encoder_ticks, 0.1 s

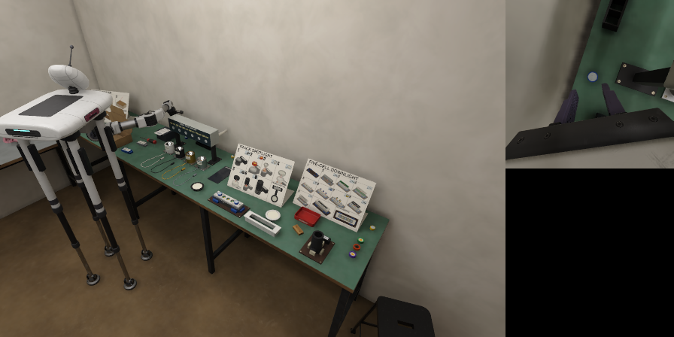R joints 66 95 -98 73 -105 86 -83, 780 -392 100, 1 -38 -93, -100 -3 0, 44. Torso joints 666. Base. Camera -1384 -1290 1247, 81 11 -57, 13 -99 0
2798,3127,933,2880,852,3030,1100,44,666,0,0,2048

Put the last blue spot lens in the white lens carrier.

2799,3116,922,2866,843,3020,1104,44,667,0,0,2048
